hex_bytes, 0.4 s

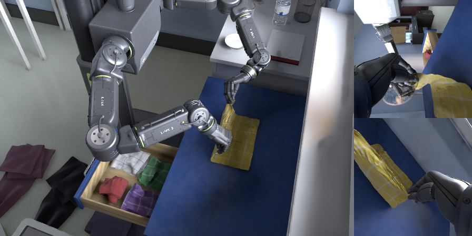R 120 1002 704, -6 100 0, 99 6 -12, 0, tips 10 37 105, 17 42 105, 3 41 107, -11 38 102, -23 40 91. L 176 1003 914, -16 62 -77, 96 28 2, 0, tips 12 -35 106, 17 -43 106, 3 -39 106, -10 -38 102, -23 -40 91. Base. Camera 1217, -2 77 64, 100 3 0

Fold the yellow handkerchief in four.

7DB9528438CD8067F8FFF8008008008008008008008008008008008008008008007BE94183B7948C3536FF9800800800800800800800800800800800800800800800800800800
